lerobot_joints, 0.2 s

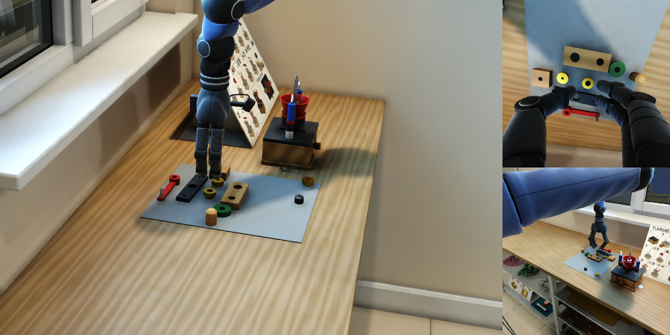R joints 98 13 -112 81 -71 11 54, 851 20 83, 0 0 -100, -24 97 0, 33, tips 0 -29 177, 15 27 178, -15 27 178. Torso joints 642. Base. Camera 260 1483 814, 29 -86 -42, -94 -35 6
{"j1.pos": 98.0, "j2.pos": 12.7, "j3.pos": -111.9, "j4.pos": 80.7, "j5.pos": -71.2, "j6.pos": 10.8, "j7.pos": 54.4, "grip.pos": 22, "thumb_x.pos": 0.0, "thumb_y.pos": -28.5, "thumb_z.pos": 176.6, "index_x.pos": 15.2, "index_y.pos": 27.0, "index_z.pos": 178.2, "middle_x.pos": -15.2, "middle_y.pos": 26.9, "middle_z.pos": 178.3, "t1.pos": 641.8, "forward.pos": 0.0, "left.pos": 0.0, "turn_left.pos": 0.0}

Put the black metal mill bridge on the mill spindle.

{"j1.pos": 97.1, "j2.pos": 12.7, "j3.pos": -112.1, "j4.pos": 80.4, "j5.pos": -70.5, "j6.pos": 10.0, "j7.pos": 54.2, "grip.pos": 22, "thumb_x.pos": 0.0, "thumb_y.pos": -28.8, "thumb_z.pos": 176.6, "index_x.pos": 15.2, "index_y.pos": 26.9, "index_z.pos": 178.1, "middle_x.pos": -15.2, "middle_y.pos": 27.0, "middle_z.pos": 178.2, "t1.pos": 642.0, "forward.pos": 0.0, "left.pos": 0.0, "turn_left.pos": 0.0}
